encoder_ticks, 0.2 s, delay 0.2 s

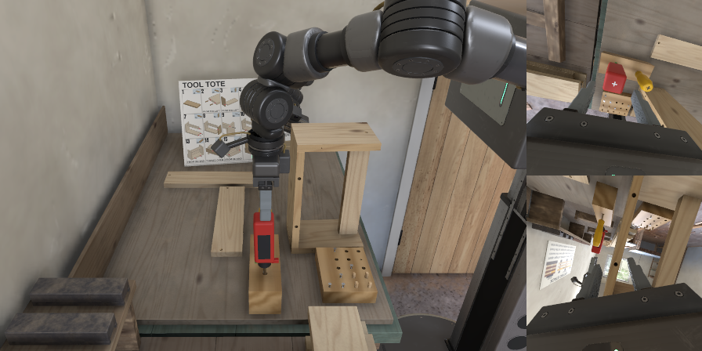R joints 68 44 -84 92 -29 31 26, 551 -104 250, 1 93 -36, -88 -16 -45, 46. L joints 110 15 -127 76 -64 26 -28, 620 205 277, 0 0 -100, 1 -100 0, 64. Torso joints 836. Base. Camera 631 883 741, -1 -86 -51, -100 1 1
2818,2552,1096,3099,1722,2402,2343,46,3303,2221,605,2916,1322,2347,1724,64,836,0,0,2048

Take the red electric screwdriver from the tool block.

2675,2483,1151,2913,1776,2614,2452,46,3302,2220,605,2915,1322,2347,1724,64,836,0,0,2048
